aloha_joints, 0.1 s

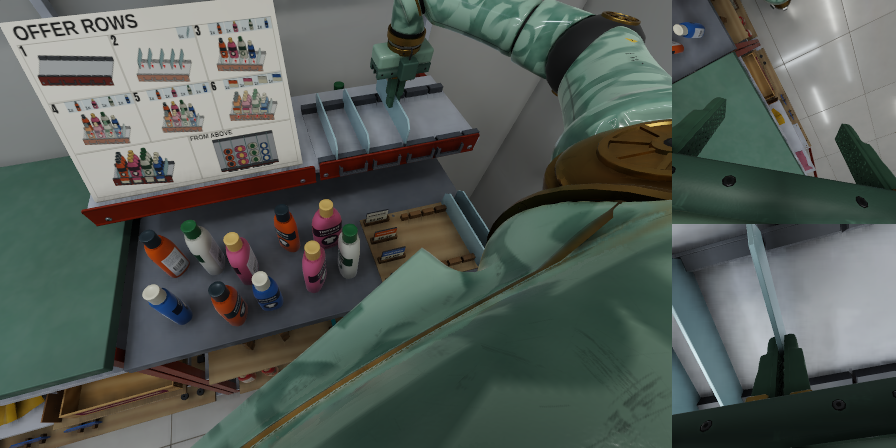R joints 65 70 -61 76 -134 105 -3, 464 -542 1045, 5 -3 -100, -44 -90 0, 3. L joints 168 67 -131 108 -113 142 -173, 325 379 1350, 1 1 -100, -43 90 0, 110. Torso joints 431. Base. Head -41 56. Camera 91 -47 1455, 42 -36 -83, -66 -75 0
[2.931, 1.166, -2.292, 1.893, -1.968, 2.480, -3.014, 1.00, 1.135, 1.217, -1.072, 1.321, -2.347, 1.827, -0.055, 0.03, 0.431, 0.000, 0.000, 0.000, -0.717, 0.986]

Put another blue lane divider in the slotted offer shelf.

[2.931, 1.166, -2.292, 1.894, -1.968, 2.480, -3.014, 1.00, 1.120, 1.215, -1.070, 1.321, -2.341, 1.810, -0.046, 0.00, 0.431, 0.000, 0.000, 0.000, -0.717, 0.986]
